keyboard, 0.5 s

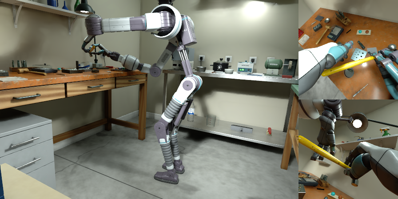R -565 -23 2037, -84 31 -45, -34 -94 -2, 10, tips 22 41 153, 33 72 154, 9 71 154. L -518 -27 1919, 24 93 29, 81 -36 46, 0, tips 84 -118 98, 33 -101 129, 7 -105 138. Base. Camera 1069, 1 21 98, 100 -4 0

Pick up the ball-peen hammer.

R> x10 L> d30 f17 w22 index 0 6 -3 middle 0 7 -4
